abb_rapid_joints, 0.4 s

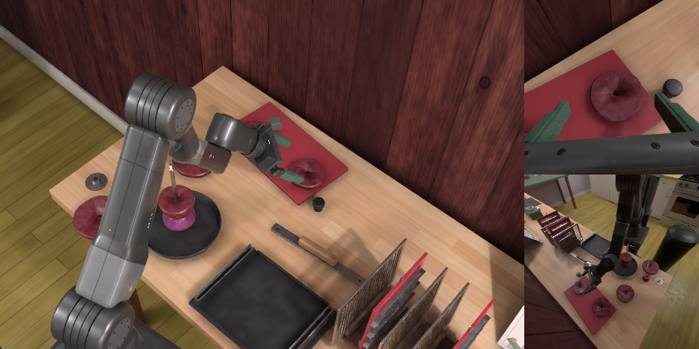R joints -7 52 93 -89 34 -52, 701 -46 76, 53 -49 -69, -68 -73 0, 110. Torso joints 471. Base. Camera -244 -587 1420, 51 34 -79, 56 -83 0
MoveAbsJ [-7.1,51.6,93.5,-89.2,33.7,-51.7], vmax, fine, tool0;
g_MoveTo 110.0;
Set_torso [471.2];
Set_base [0.0,0.0,0.0];

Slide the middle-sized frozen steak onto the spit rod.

MoveAbsJ [-4.9,53.4,93.5,-98.0,35.0,-44.7], vmax, fine, tool0;
